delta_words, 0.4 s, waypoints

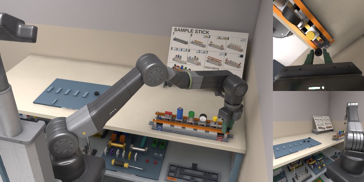R 401 865 1027, 0 100 0, 81 0 59, 31. Base. Camera 933, -1 54 84, 100 1 0

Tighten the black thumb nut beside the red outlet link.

R left 1 down 1 tipaway 0 close 18 B500500500
